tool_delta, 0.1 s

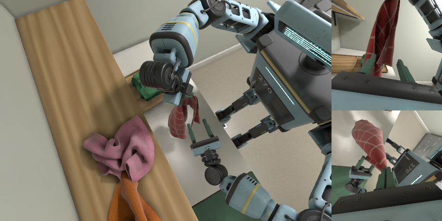R 85 588 276, 50 85 14, 30 -33 90, 2. L 133 748 214, -30 -1 95, 95 -1 30, 59. Base. Camera 1044, 0 94 35, 100 0 0

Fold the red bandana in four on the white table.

R500500500500500500498 L500500500500500500491 B500500500
